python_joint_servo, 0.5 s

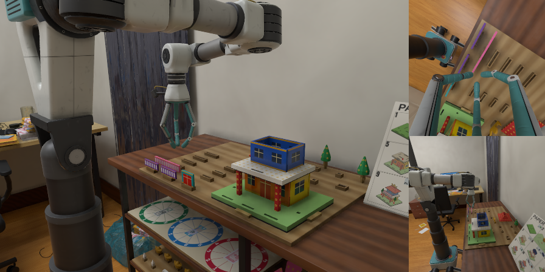R joints 83 6 -99 87 -95 81 -98, 409 135 120, -4 -1 -100, 100 0 -4, 22, tips 0 -17 199, 15 9 200, -15 8 200. Torso joints 456. Base. Camera -213 -733 432, 63 74 -26, 75 -65 -4
arm.servo_j([1.451, 0.108, -1.722, 1.521, -1.650, 1.419, -1.714])
arm.gripper.move(0.022)
arm.move_thumb(0.000, -0.017, 0.199)
arm.move_index(0.015, 0.009, 0.200)
arm.move_middle(-0.015, 0.008, 0.200)
torso.move(0.456)
base.move(0.000, 0.000, 0.000)

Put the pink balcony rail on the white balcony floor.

arm.servo_j([1.378, -0.046, -1.753, 1.355, -1.696, 1.370, -1.712])
